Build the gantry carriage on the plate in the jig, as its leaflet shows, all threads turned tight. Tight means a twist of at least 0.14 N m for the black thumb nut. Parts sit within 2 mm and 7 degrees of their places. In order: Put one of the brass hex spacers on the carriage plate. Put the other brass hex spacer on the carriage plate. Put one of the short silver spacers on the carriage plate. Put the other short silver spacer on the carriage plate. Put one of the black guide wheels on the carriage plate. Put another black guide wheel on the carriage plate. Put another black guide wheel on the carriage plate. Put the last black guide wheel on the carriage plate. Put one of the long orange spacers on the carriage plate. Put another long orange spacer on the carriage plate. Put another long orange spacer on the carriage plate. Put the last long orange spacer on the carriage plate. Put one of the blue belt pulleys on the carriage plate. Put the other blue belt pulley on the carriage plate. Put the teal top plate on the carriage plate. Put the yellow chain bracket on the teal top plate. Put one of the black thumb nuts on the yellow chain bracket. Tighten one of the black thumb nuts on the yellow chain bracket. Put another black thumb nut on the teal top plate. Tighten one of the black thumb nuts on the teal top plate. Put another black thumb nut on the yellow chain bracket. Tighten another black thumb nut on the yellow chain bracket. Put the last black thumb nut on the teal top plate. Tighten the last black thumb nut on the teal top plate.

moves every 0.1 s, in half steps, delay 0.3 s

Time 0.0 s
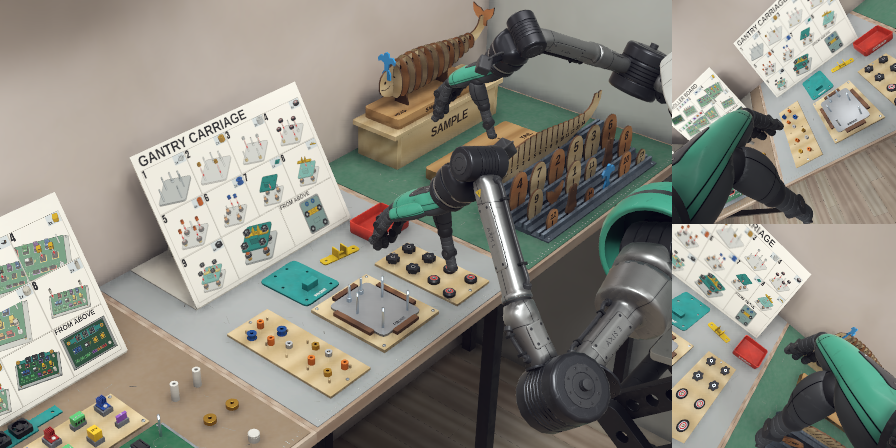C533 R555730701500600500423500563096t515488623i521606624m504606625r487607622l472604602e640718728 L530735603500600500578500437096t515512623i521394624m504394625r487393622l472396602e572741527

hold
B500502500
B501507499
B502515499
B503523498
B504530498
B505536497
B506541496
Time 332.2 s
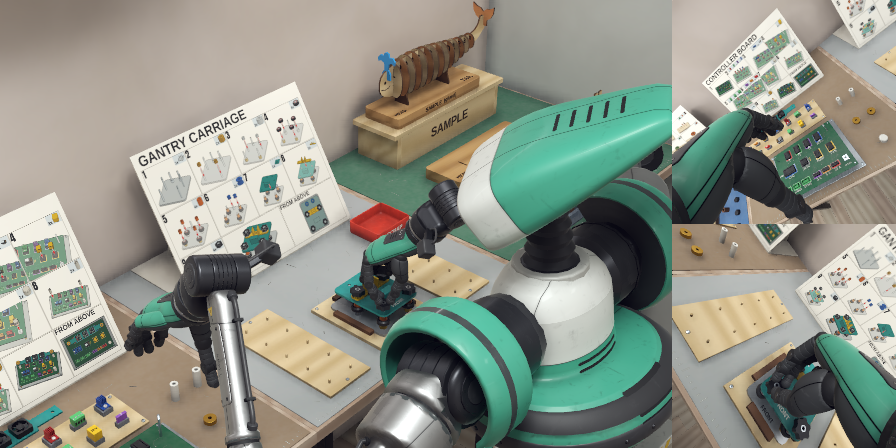C533 R517782640499600500406499535004t515537625i523555625m507556625r490540566l478539560e619721668 L447735538500600500573500432096t515512623i521394624m504394625r487393622l472396602e484741460

R500512500499618497500e374510485
R500512500499618497500e380488472
R500514500499618497500i502508502m500503502e391450462
R499514502499618497500e405436455
R499512502499614497500e429470463
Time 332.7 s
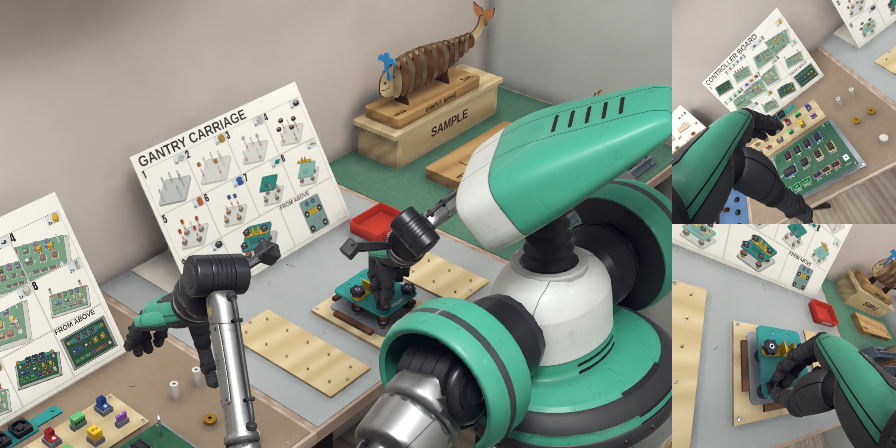C533 R517782640499600500484500599004t515537625i523555625m506556625r490540566l478539560e591722667 L447735538500600500573500432096t515512623i521394624m504394625r487393622l472396602e484741460

R500504500499578497500e463496480
R502496501498530499500
R503494502499468502500i501506502m500502501
R504496501499416502500i500498500
R504498498500392500500i499495499m500499499e558472521
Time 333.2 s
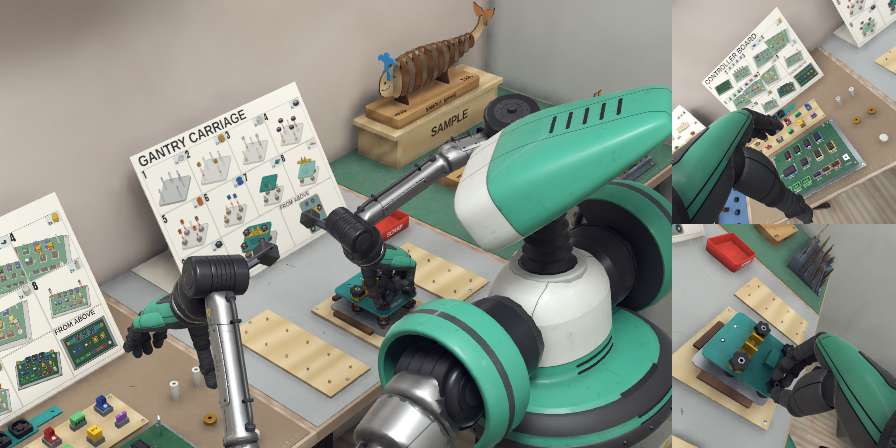C533 R516782640500600500566500575007t515537625i524559626m506557626r490540566l478539560e571712658 L447735538500600500573500432096t515512623i521394624m504394625r487393622l472396602e484741460

R504498498500386500500i499494499m500498499
R503498499500384500500i499497499e590478523
R502500501500384500500
R502500501500384500500e620504521
R503500502500384500500
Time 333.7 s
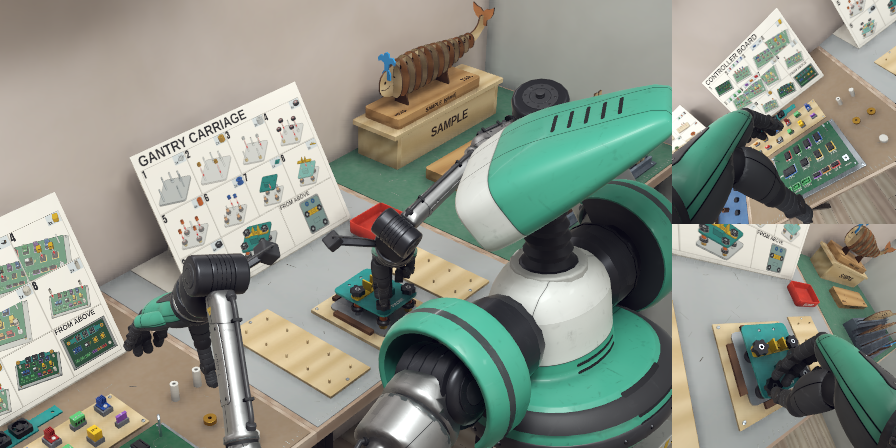C533 R517782640500600499488501599006t515537625i524557626m506557626r490540566l478539560e582708663 L447735538500600500573500432096t515512623i521394624m504394625r487393622l472396602e484741460

R503498502499392502500e609518502
R501500503499404502500
R501500503497412501500
R499500504497420501500
R498498506497426501500
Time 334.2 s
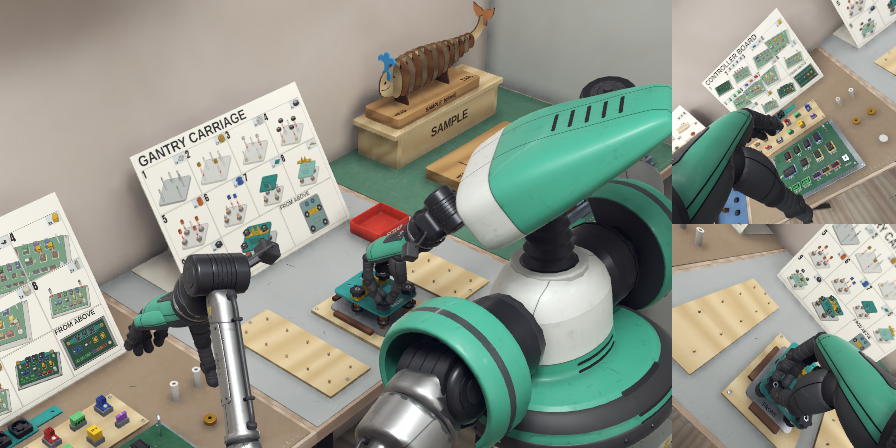C533 R518781640501600501408500539005t515537625i524557626m506557626r490540566l478539560e612708667 L447735539500600500573500432096t515512623i521394624m504394625r487393622l472396602e484741460

R497498505499428502500e502522504
R496500502499426502500e495546508
R499500502500424500500e483558511
R501500503500420500500
R499500502500406500500
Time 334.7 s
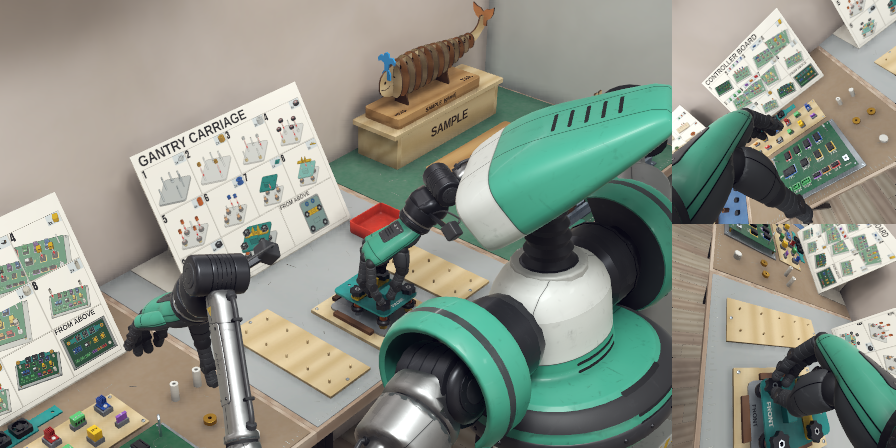C533 R517781641499600501405500468005t515537625i524557626m506557626r490540566l478539560e620712666 L447735538500600500573500432096t515512623i521394624m504394625r487393622l472396602e484741460

R497502501500392500500
R497500501498384499500
R497500501498382499500
R496500499500382500500e391504484
R498500499500392500500e402488479
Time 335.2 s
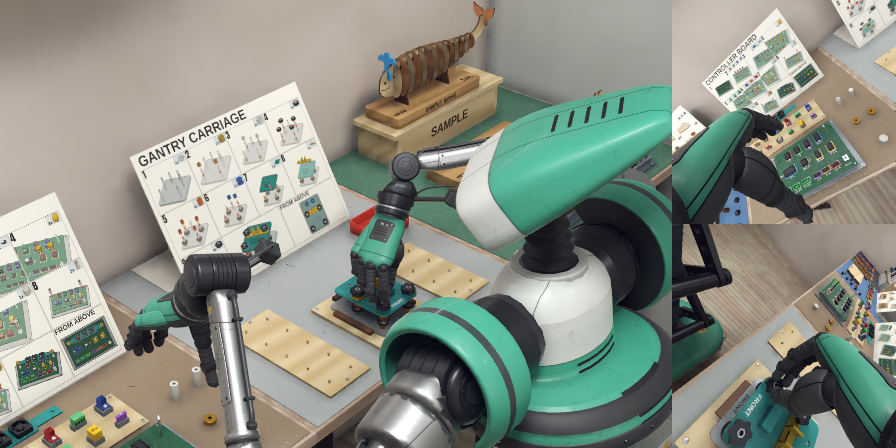C533 R517782641499600501464501407005t515537625i524557626m506557626r490540566l478539560e608722669 L447735539500600500573500432096t515512623i521394624m504394625r487393622l472396602e484741460

R498498499501432498500
hold
R501500503503496499500
R503500502
R502502501
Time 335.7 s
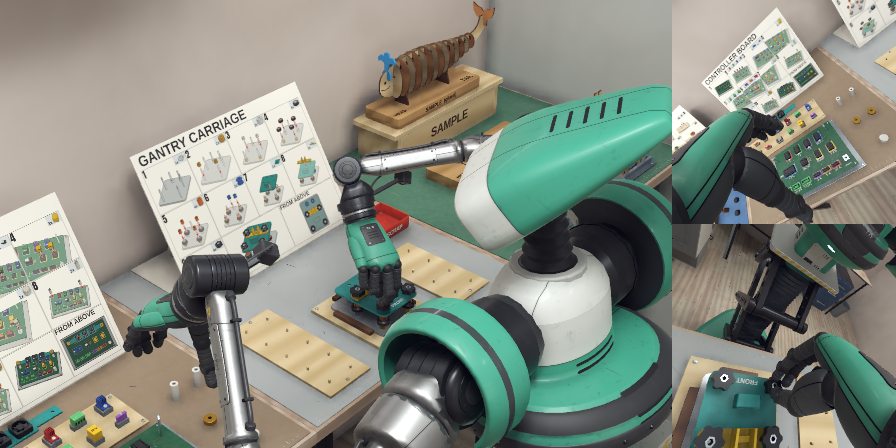C533 R516782641499600499546499411005t515537625i524557626m506557626r490540566l478539560e584723665 L447735538500600500573500432096t515512623i521394624m504394625r487393622l472396602e484741460

R500508500
R500516500502508501500
R502514501502548501500e543500511
R503514502502592501500e576498519
R502512504500614500500e601500518
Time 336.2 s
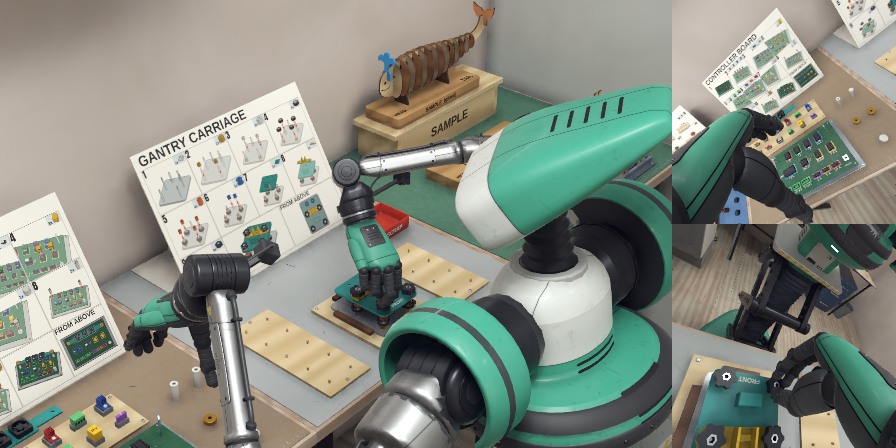C533 R517782641499600500546500411005t515537625i524556625m506556625r490540566l478539560e583724665 L447735538500600500573500432096t515512623i521394624m504394625r487393622l472396602e484741460

R502512504500618500500e609498512
R502512504500618500500e600492503
R502514504500616500500e593488496
R502512504500604500500i500502501e576486492
R502512504500590500500i500503501m500501501e550488492
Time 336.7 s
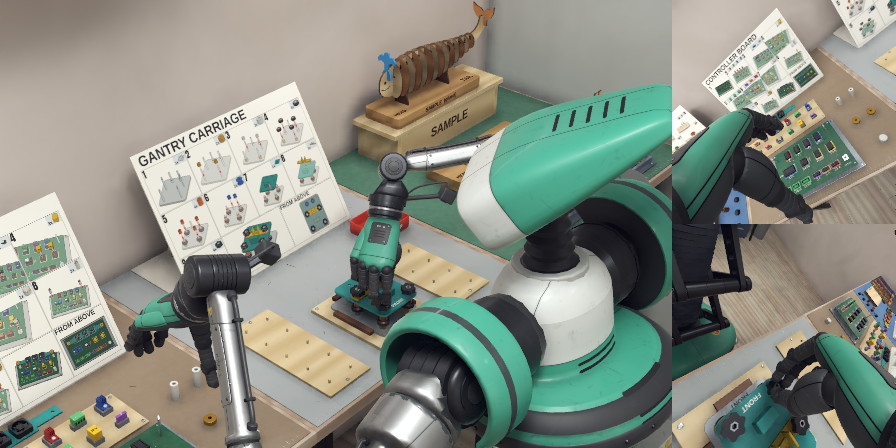C533 R517782641499600501461501408004t515537625i524555625m506556625r490540566l478539560e603722669 L447735538500600500573500432096t515512623i521394624m504394625r487393622l472396602e484741460

R502514504500582500500e533486493
R503514502500580500500
R503514502501578498500
R502514501499580497500
R502514501498586499500m500502501
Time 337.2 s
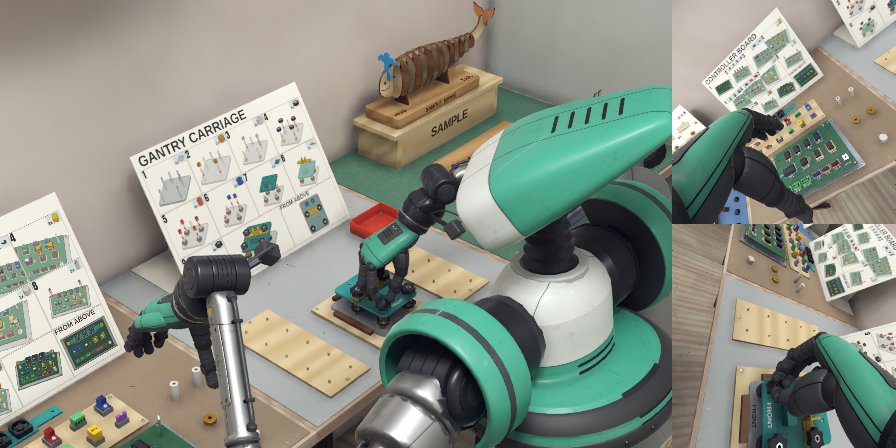C533 R517782640499600501404500472004t515537625i523556625m506556625r490540566l478539560e620718667 L447735538500600500573500432096t515512623i521394624m504394625r487393622l472396602e484741460

R502514501500592500500i501503502
R502514501499602497500
R502514501499612497500
R502514501499616497500i501504501e376498496
R500514500499618497500i501505501e373504486
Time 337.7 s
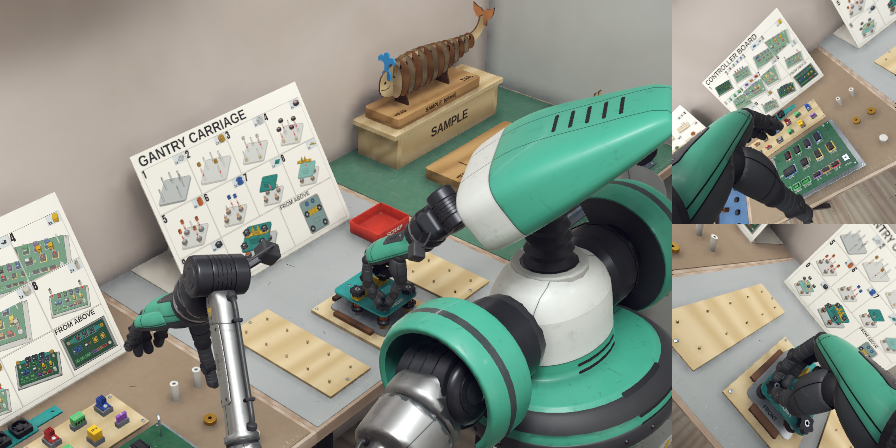C533 R517782640499600500412499548004t515537625i524555625m506556625r490540566l478539560e616718668 L447735538500600500573500432096t515512623i521394624m504394625r487393622l472396602e484741460

R500514500499618497500e380498475
R501514498499616497500i501506502e389466461
R502514501499616497500i501507502e405446455
R502512501499618497500e427474462
R500506500499588497500e456504479
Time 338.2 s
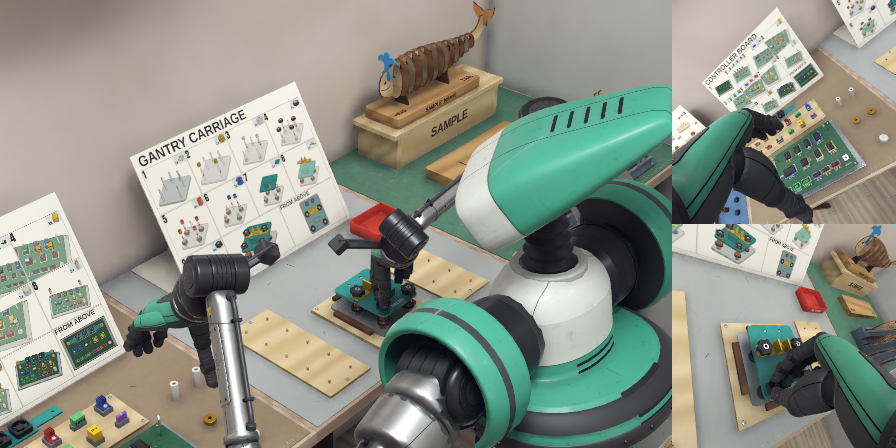C533 R517783640499600499501501600004t515537625i524554625m506557625r490540566l478539560e586717666 L447735538500600500573500432096t515512623i521394624m504394625r487393622l472396602e484741460

R502498501498540499500i501507502m501502501
R503496502497482501500
R503496502500430500500m500499500e530476510
R504496498500400500500i499497499
R502498497500390500500i499495499
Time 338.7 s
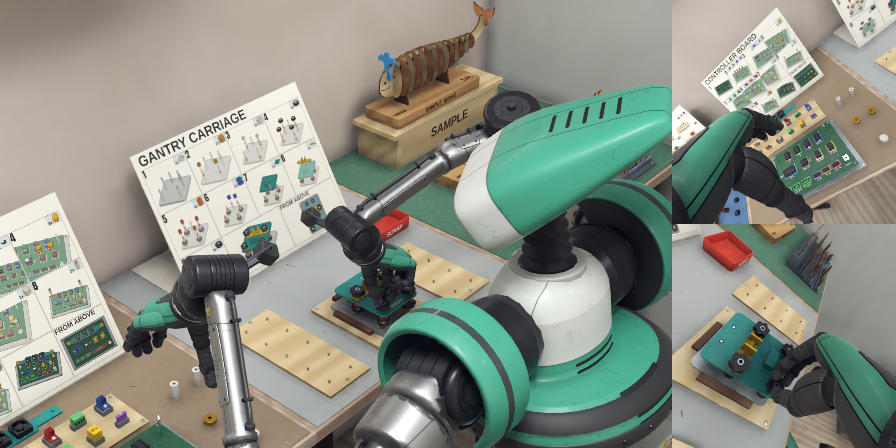C533 R517782640499600499565501576007t515537625i524560626m507558626r490540566l478539560e571711658 L447735539500600500573500432096t515512623i521394624m504394625r487393622l472396602e484741460

R503500499500390500500e580482524
R502500501500390500500
R502500501499390502500e608498520
R503498502499390502500
R504498501500394500500
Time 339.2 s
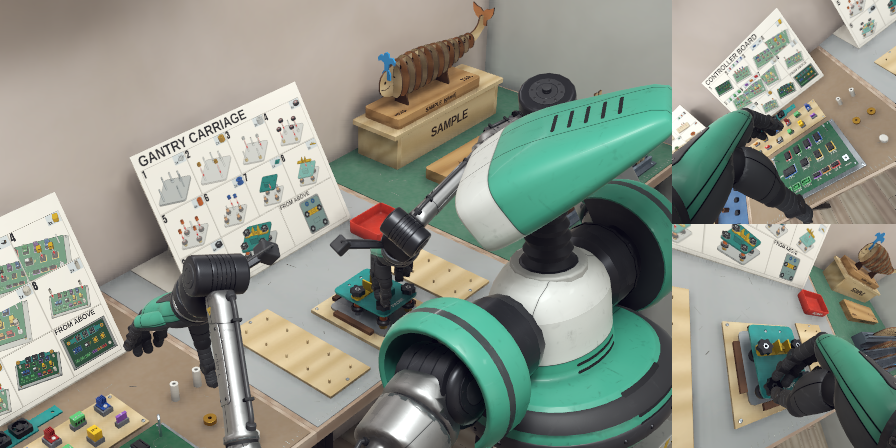C533 R517782640500600500476500597005t515537625i524557626m506557626r490540566l478539560e585705663 L447735538500600500573500432096t515512623i521394624m504394625r487393622l472396602e484741460

R502500501500400500500e594518502
R501500503497406501500
R499500504497418501500
R499500504497426501500
R498500503499430502500
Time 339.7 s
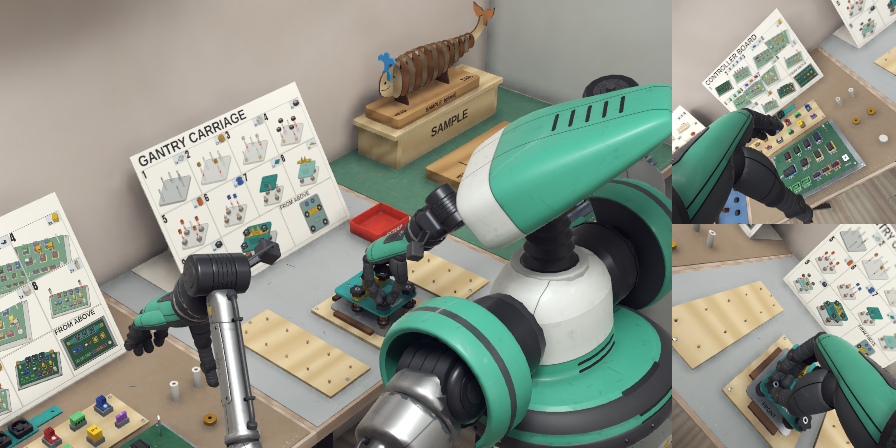C533 R518782640501600501406501533005t515537625i524557626m506557626r490540566l478539560e613708666 L447735539500600500573500432096t515512623i521394624m504394625r487393622l472396602e484741460

R498498503499430502500e499524504
R498498503500430500500e493546507
R499500502500426500500e483554511
R499500502500412500500e466558511
R499498502499398502500
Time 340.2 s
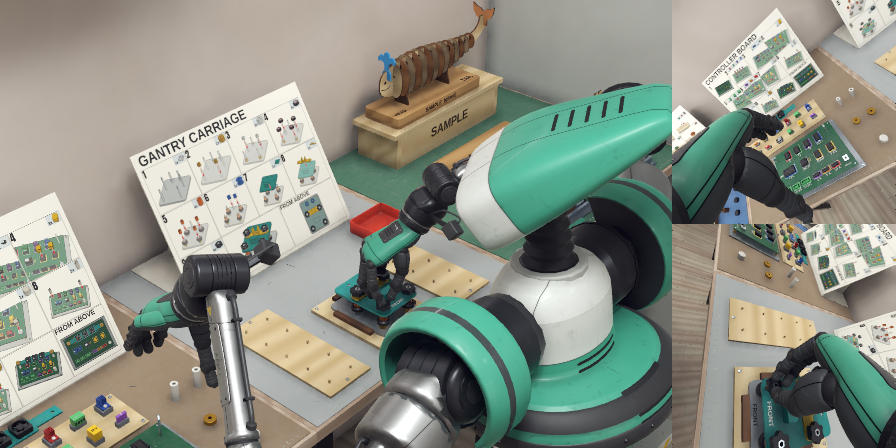C533 R518782641500600501406500466005t515537625i524557626m506557626r490540566l478539560e619711666 L447735538500600500573500432096t515512623i521394624m504394625r487393622l472396602e484741460

R500502500498392499500
R496498499500390500500
R496500499500390500500e397506493
R497500501500396500500
R500498500501434498500
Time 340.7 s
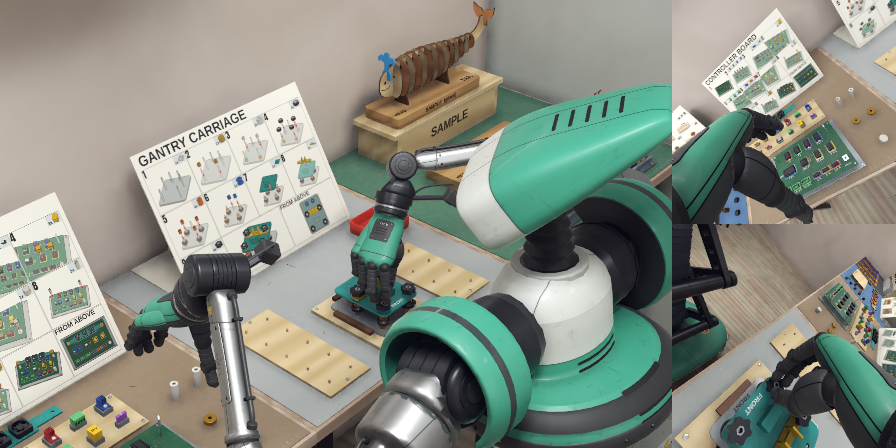C533 R517782641499600501467501406005t515537625i524557626m506557626r490540566l478539560e607723669 L447735539500600500573500432096t515512623i521394624m504394625r487393622l472396602e484741460

R500500500503476499500
hold
hold
R500508500
R500516500501508498500
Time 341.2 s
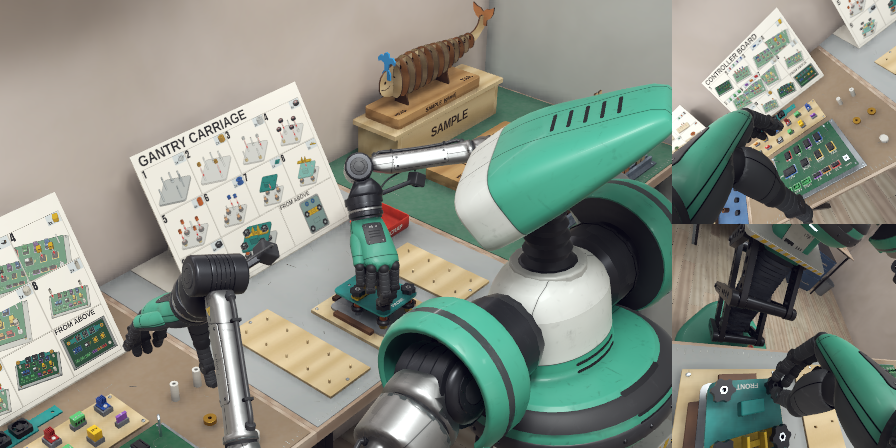C533 R517782641499600500526500404005t515537625i524557626m506557626r490540566l478539560e589725667 L447735538500600500573500432096t515512623i521394624m504394625r487393622l472396602e484741460

R500514500501548498500e538498508
R501514503502592501500i500501500e579496514
R502514504502614501500m500501500e605496511
R502514504500618500500i500502500e600494503
R501512506500610500500i500503501e590490497
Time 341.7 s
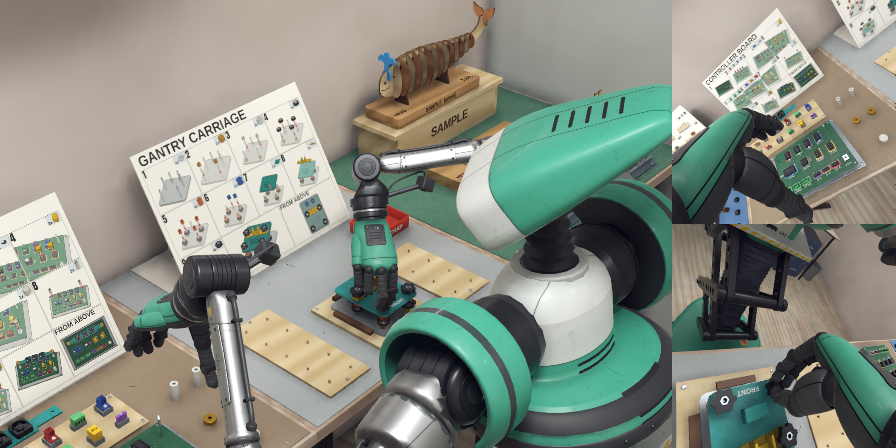C533 R517783641500600501503501400004t515537625i524555625m506556625r490540566l478539560e592725667 L447735538500600500573500432096t515512623i521394624m504394625r487393622l472396602e484741460

R502512504500602500500e574486493
R502512504500594500500e558486492
R502512504499586502500e539488492
R502512504500580500500i501503501m500501501e527494496
R503514502501580498500e510504499
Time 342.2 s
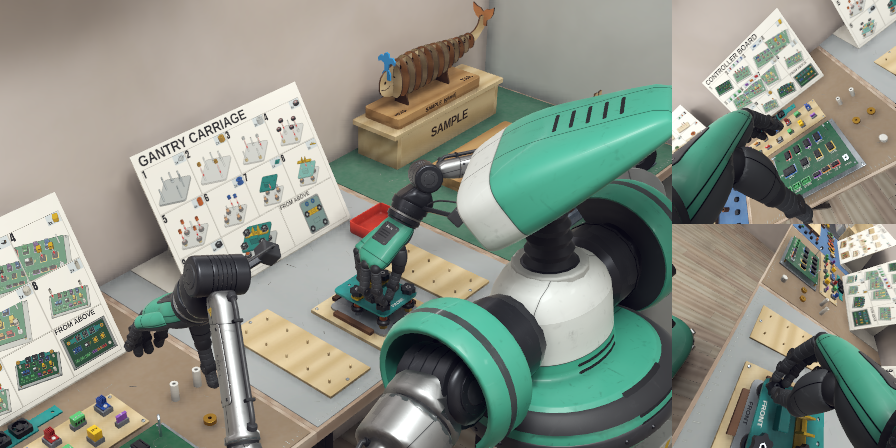C533 R517783640500600501417501444004t515537625i523555625m506556625r490540566l478539560e616721668 L447735538500600500573500432096t515512623i521394624m504394625r487393622l472396602e484741460

R502514501501584498500i501504501e489508502
R502512501500586500500e475504505
R502514501498594499500e447502508
R502512501499604497500e415500509
R502512501499612497500e388502503
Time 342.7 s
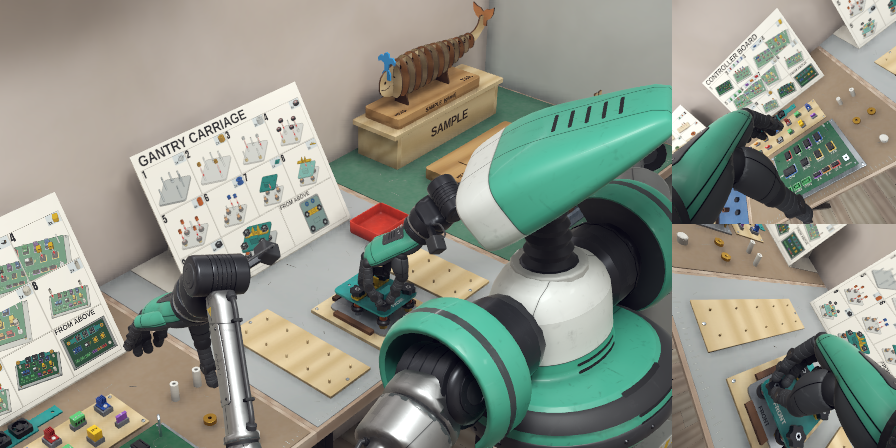C533 R517783640499600500401499516004t515537625i524555625m506556625r490540566l478539560e621720667 L447735538500600500573500432096t515512623i521394624m504394625r487393622l472396602e484741460

R500512500499618497500i500504502e376506496
R500512500499618497500m500502501e376512486
R500512500499618497500i501505502e382494476
R502514501499618497500i501506502e393464466
R502512501499616497500e411472464
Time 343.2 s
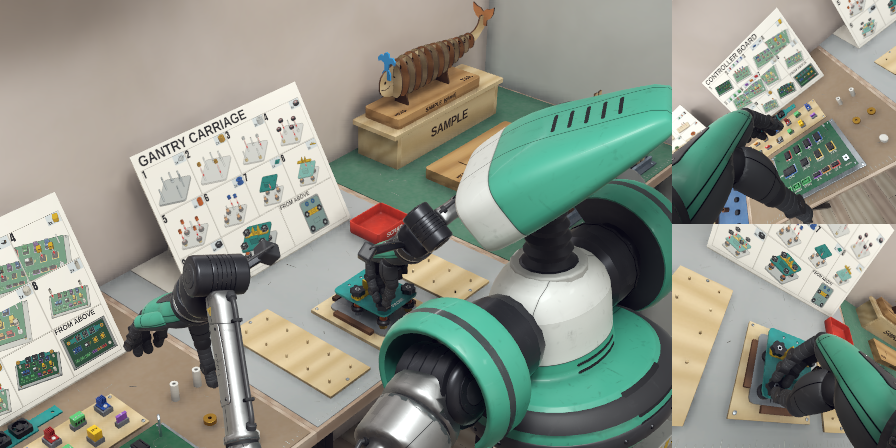C533 R517783640499600499461500592004t515537625i523555625m506556625r490540566l478539560e598720668 L447735538500600500573500432096t515512623i521394624m504394625r487393622l472396602e484741460

R502506501501584498500i501507502e447492475
R503498499m500502502
R504494501498474499500
R503496502498420499500m500499500
R502498501500392500500i500497499m500499499e572478525
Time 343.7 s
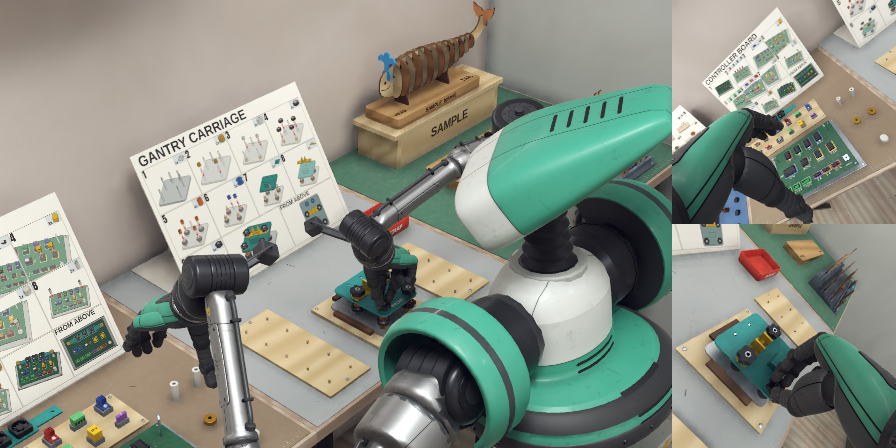C533 R516783640499600500548500588006t515537625i524557626m506558626r490540566l478539560e574715661 L447735538500600500573500432096t515512623i521394624m504394625r487393622l472396602e484741460

R503500499500386500500i499495499
R503500499500384500500m500499499e611486524
R503496502499384502500i500498499
R504498501499386502500
R504504501500388500500
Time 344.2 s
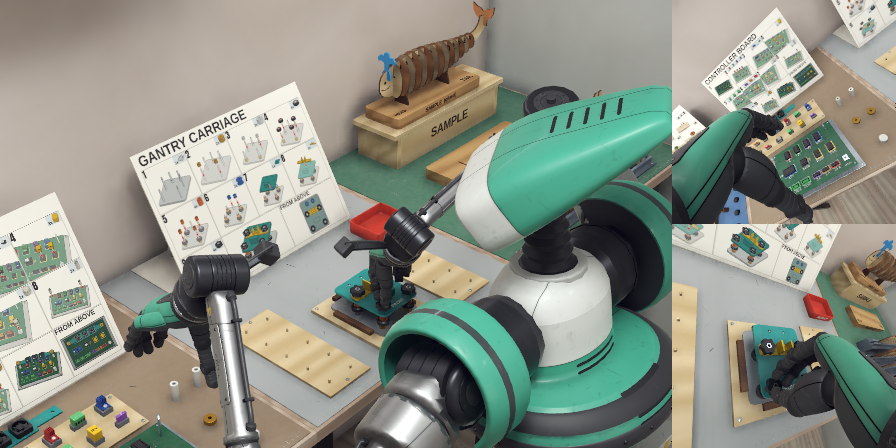C533 R517782640500600499469501595006t515537625i524558626m506557626r490540566l478539560e588712665 L447735538500600500573500432096t515512623i521394624m504394625r487393622l472396602e484741461

R501500503499396502500e587510495
R499498504499410502500
R499498502497420501500
R499496502497424501500
R499498504499426502500
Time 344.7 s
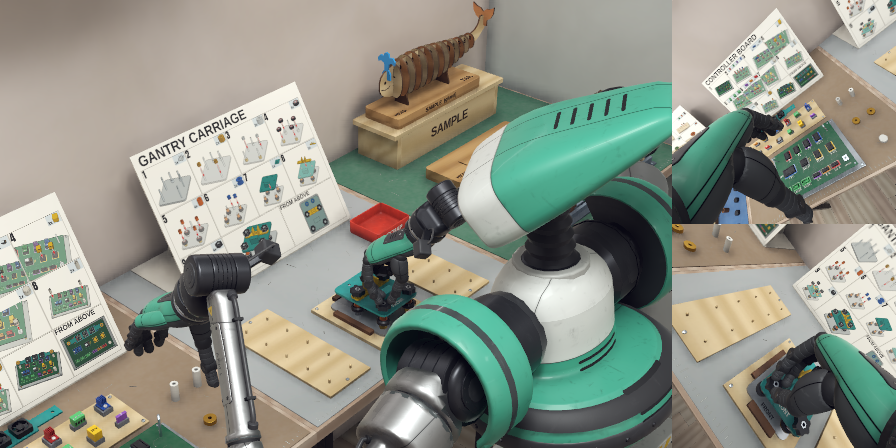C533 R518782640501600501403501523005t515537625i524556625m506557625r490540566l478539560e616713667 L447735539500600500573500432096t515512623i521394624m504394625r487393622l472396602e484741460

R498500503499426502500e490524505
R496500502499418502500e477546509
R499500502500408500500e457560510
R499500502500400500500
R497500501500390500500
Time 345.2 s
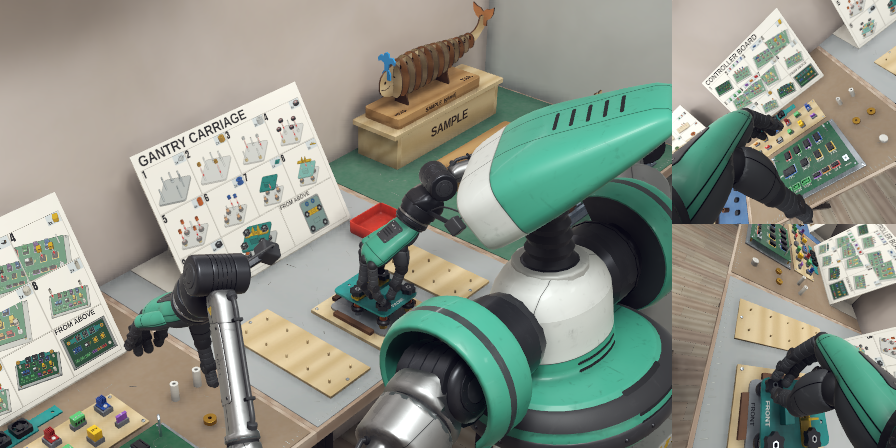C533 R518782641500600501411501454005t515537625i524556625m506557625r490540566l478539560e619716667 L447735538500600500573500432096t515512623i521394624m504394625r487393622l472396602e484741460

R497498501500384500500
R498500499500384500500e393506492
R498500499500398500500
R497500501501440498500
hold
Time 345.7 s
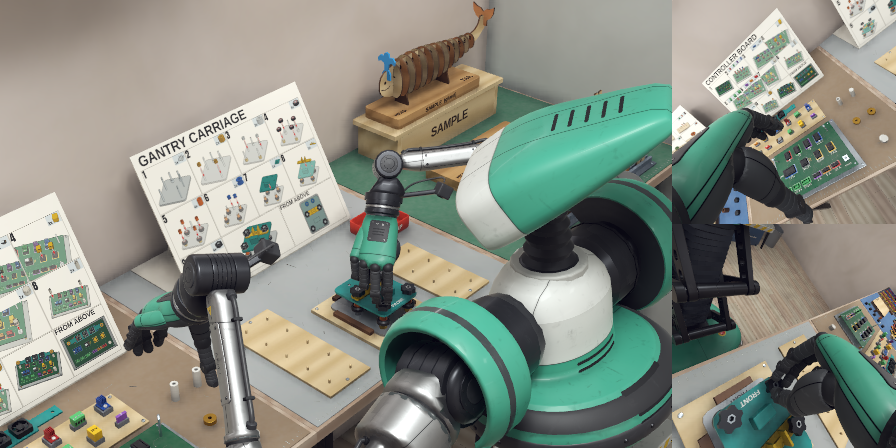C533 R517782641499600501490501401005t515537625i524557625m506557625r490540566l478539560e601726669 L447735539500600500573500432096t515512623i521394624m504394625r487393622l472396602e484741460

hold
hold
R503508499
R501516498500508500500
R502514501500548500500e542500508
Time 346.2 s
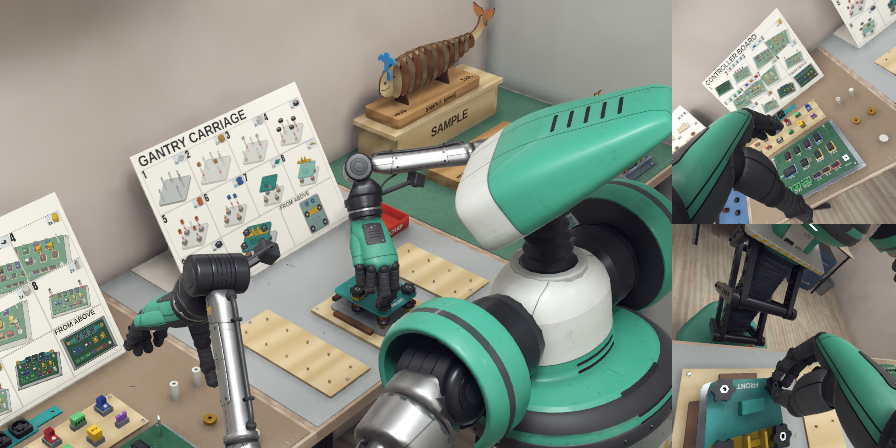C533 R517782641499600500526501404005t515537625i524557625m506557625r490540566l478539560e589727667 L447735539500600500573500432096t515512623i521394624m504394625r487393622l472396602e484741460

R501512503502592501500e582496513
R502512504502614501500i500502501e603496510
R502512504500618500500m500501501e603494503
R502512504500610500500i500503502e590490497
R502512504500602500500m500501501e574486493
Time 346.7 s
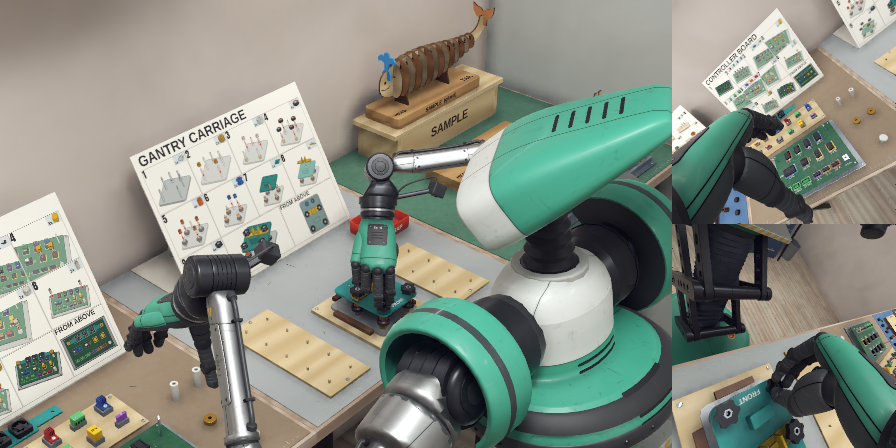C533 R517783641499600501482501402004t515537625i524555624m506556625r490540566l478539560e597726668 L447735538500600500573500432096t515512623i521394624m504394625r487393622l472396602e484741460

R502512504500596500500
R502514504500588500500i500504501
R503514502500582500500m501501501
R502514501500582500500i500504501
R501514503500584500500
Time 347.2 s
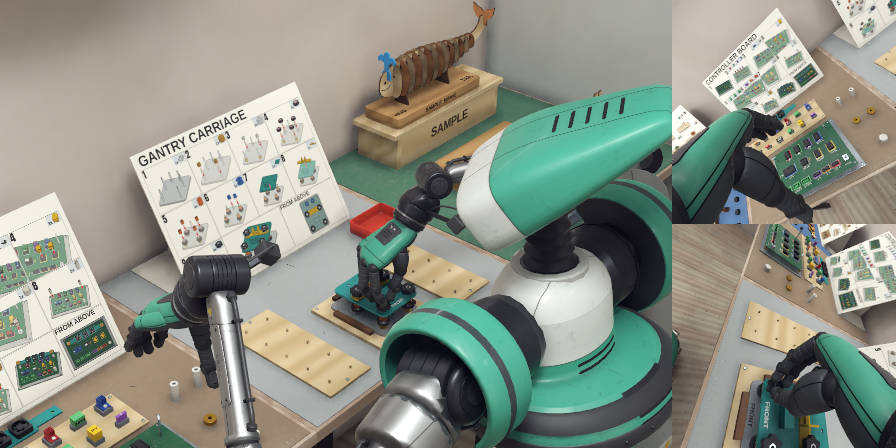C533 R517783640500600501409500459004t515537625i524555625m506556625r490540566l478539560e619723668 L447735538500600500573500432096t515512623i521394624m504394625r487393622l472396602e484741460

R502512501499586497500
R502514501499596497500i500504502m500502501
R502514501499606497500m500502501
R501514503498614499500e392506504
R501514503501618498500e376508496
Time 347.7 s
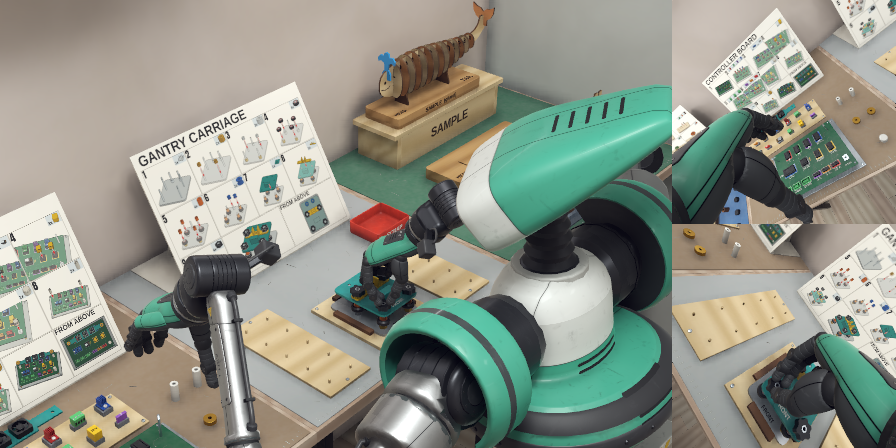C533 R517783640500600500406500534005t515537625i523556625m507556625r490540566l478539560e619722668 L447735538500600500573500432096t515512623i521394624m504394625r487393622l472396602e484741460

R501514503499618497500i501505501m500502501e374510485
R500514500499618497500e380484475
R502514501498618496500m500503501e390450464
R502512501499614497500e411458464
R503506499499578497500i501506501e449484476
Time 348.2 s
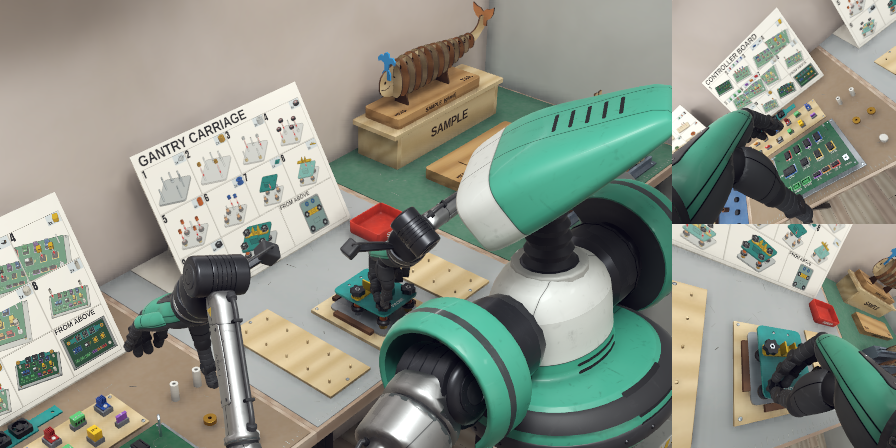C533 R517783640498600499484501599004t515537625i523555625m506556625r490540566l478539560e592724667 L447735538500600500573500432096t515512623i521394624m504394625r487393622l472396602e484741460

R503496499499530497500
R503494502498468499500i501505501
R503496502500416500500i501500500m500499500
R504498501500390500500i500497500e576478526
R504498498500384500500i499496499m500498499
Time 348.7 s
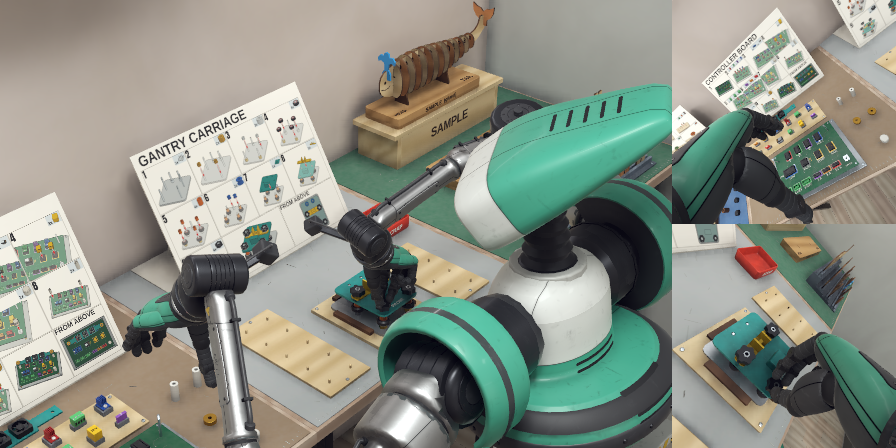C533 R517783640499600499545501589008t515537625i524560626m507559626r490540566l478539560e574716661 L447735539500600500573500432096t515512623i521394624m504394625r487393622l472396602e484741460

R503498499500384500500e609490523
R502500501499384502500e622496515 Le501498498
R502500501499386502500
R503496502499388502500
R503500502499398502500e587512495
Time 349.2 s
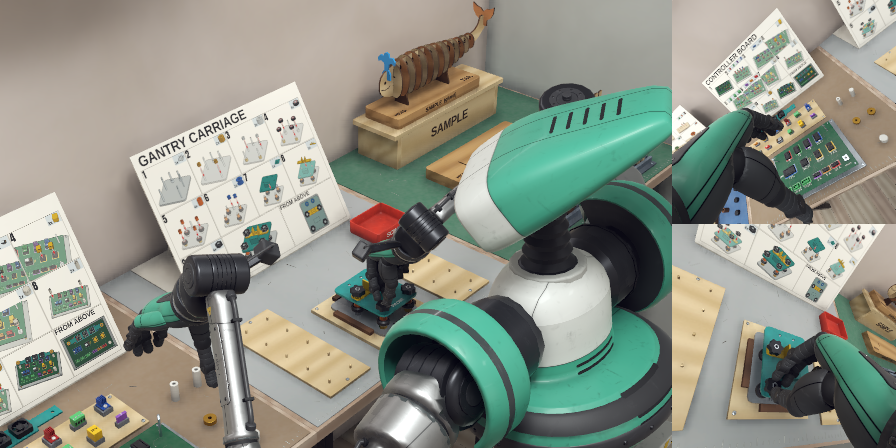C533 R517782640501600500447501585005t515537625i524557625m507557625r490540566l478539560e595712667 L447735538500600500573500432096t515512623i521394624m504394625r487393622l472396602e484741461

R501498503499412502500
R498500503499418502500
R498500503497422501500
R498498503497424501500
R498498503499424502500e487528506
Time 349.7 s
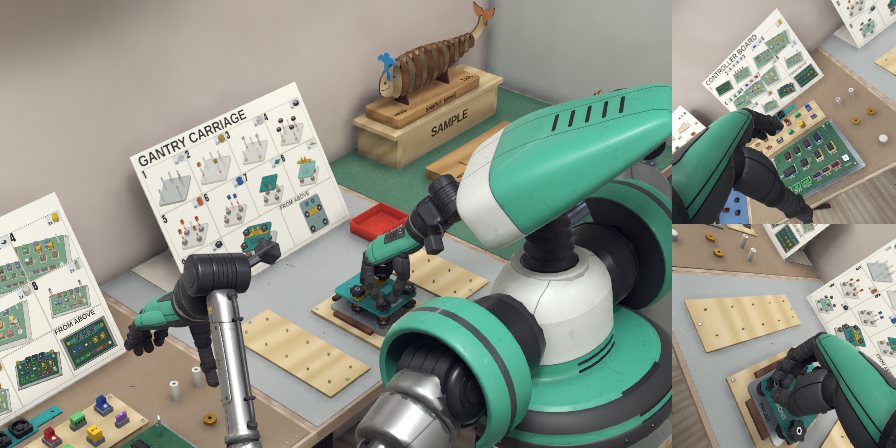C533 R518782640501600501400501507005t515537625i523557625m507557625r490540566l478539560e619714667 L447735539500600500573500432096t515512623i521394624m504394625r487393622l472396602e484741460

R498498503499418502500e477550509
R499500502500406500500
R499500502500396500500
R497500501500390500500
R496500499500386500500
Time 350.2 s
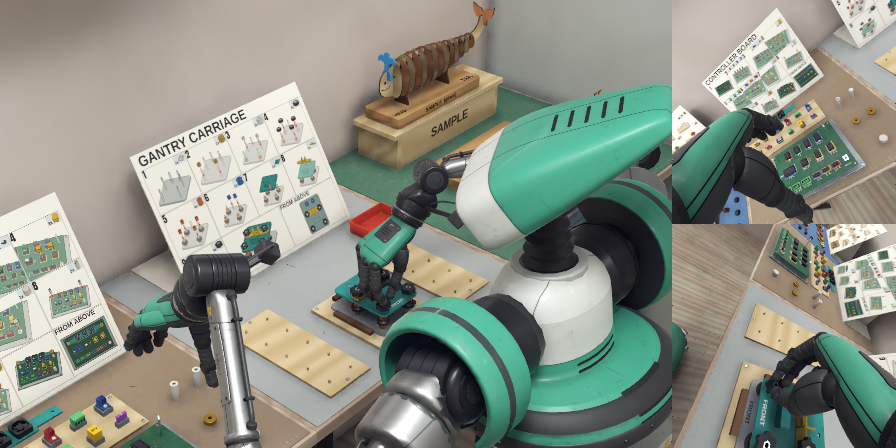C533 R518782641500600501422501437005t515537625i523557625m507557625r490540566l478539560e618720668 L447735539500600500573500432096t515512623i521394624m504394625r487393622l472396602e484741460

R496500499500384500500
R498500499500404500500e411500487
R500500500501450498500
hold
hold
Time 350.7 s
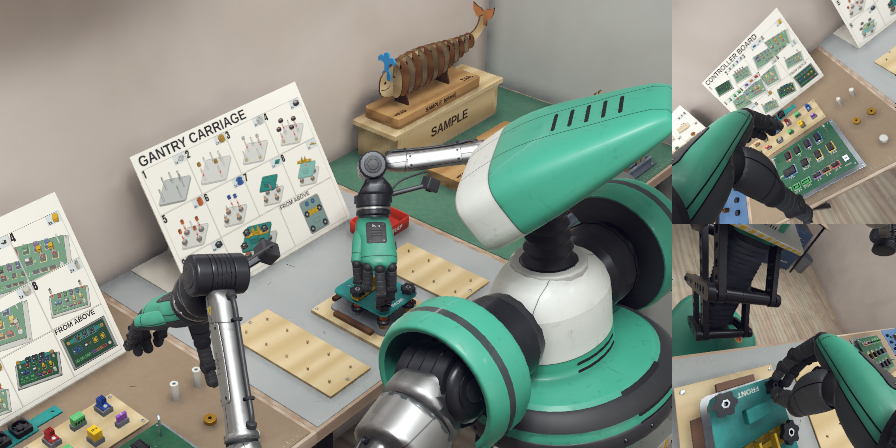C533 R517782641499600500513500401005t515537625i523557625m507557625r490540566l478539560e595726668 L447735539500600500573500432096t515512623i521394624m504394625r487393622l472396602e484741460

R502500501500500500500
hold
hold
R498508499
R498516499500508500500
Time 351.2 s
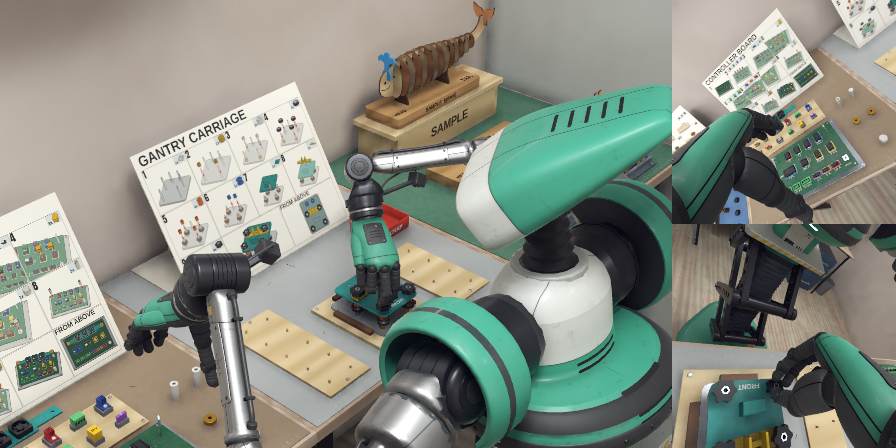C533 R517782641499600500526500404005t515537625i523557625m507557625r490540566l478539560e589725667 L447735539500600500573500432096t515512623i521394624m504394625r487393622l472396602e484741460

R501514498502548501500
R502512501502592501500e587500513
R502512504500614500500m500501501e603494510
R502512504500616500500i501502502e603490503
R502512504500610500500i501503502e590490497
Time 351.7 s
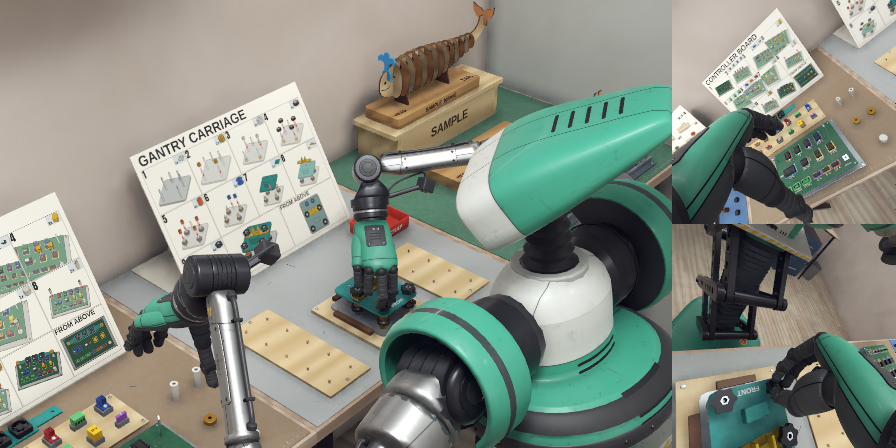C533 R517783641499600501503501400004t515537625i523555624m506555624r490540566l478539560e592726668 L447735538500600500573500432096t515512623i521394624m504394625r487393622l472396602e484741460

R503512502500604500500m500502501e574488493
R503512502500596500500e553486492
R502512501500586500500i500504501
R502512501498582499500i500505502
R503514502498584499500
